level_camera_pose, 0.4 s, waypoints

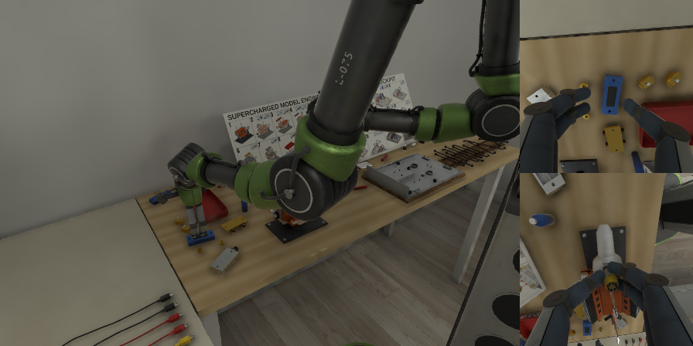R 117 526 828, -5 99 -12, 52 -7 -85, 3, tips 0 -9 145, 12 10 146, -12 12 146. L -193 579 734, 0 100 0, -38 0 92, 42, tips 0 30 145, 12 -29 146, -12 -29 147. Base. Camera 1421, -1 50 87, 100 3 0
R529631457495599488552493415003t500500500i500500500m500500500 L452645434500600500462500592042t500500500i500500500m500500500 B500500500

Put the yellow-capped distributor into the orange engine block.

R529631457495599489552493415007t500497500i500503500m500503500 Li500501500
